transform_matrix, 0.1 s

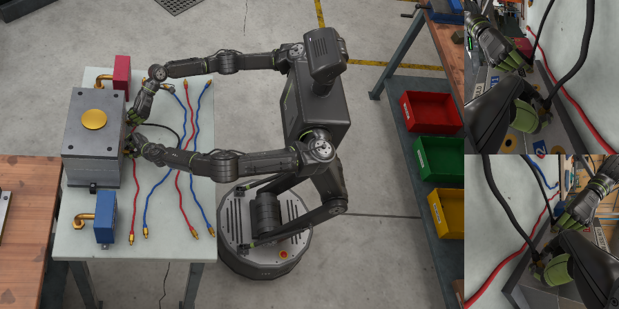R 681 -113 58, 67 11 -73, -16 99 0, 5, tips 26 35 123, 15 64 125, 7 46 62, -10 43 55, -22 42 51. L 683 34 57, 71 -2 -70, 2 100 0, 7, tips 20 -32 124, 16 -62 125, 6 -45 63, -10 -43 55, -22 -42 50. Base. Camera 550 1049 1620, -15 -54 -83, -99 5 14
right matrix: -0.724 -0.161 0.671 0.681 -0.120 0.987 0.108 -0.113 -0.680 -0.002 -0.734 0.058; gripper: 0.005; thumb: 0.026 0.035 0.123; index: 0.015 0.064 0.125; middle: 0.007 0.046 0.062; ring: -0.010 0.043 0.055; little: -0.022 0.042 0.051
left matrix: -0.699 0.024 0.714 0.683 0.018 1.000 -0.016 0.034 -0.715 0.001 -0.699 0.057; gripper: 0.007; thumb: 0.020 -0.032 0.124; index: 0.016 -0.062 0.125; middle: 0.006 -0.045 0.063; ring: -0.010 -0.043 0.055; little: -0.022 -0.042 0.050
base: 0.000 0.000 0.000

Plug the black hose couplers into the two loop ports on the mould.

right matrix: -0.720 -0.083 0.689 0.668 -0.063 0.997 0.055 -0.112 -0.691 -0.003 -0.723 0.056; gripper: 0.007; thumb: 0.026 0.034 0.123; index: 0.015 0.066 0.125; little: -0.021 0.042 0.051
left matrix: -0.700 0.015 0.714 0.671 0.012 1.000 -0.010 0.034 -0.714 0.001 -0.701 0.056; gripper: 0.011; thumb: 0.020 -0.029 0.124; index: 0.016 -0.064 0.125
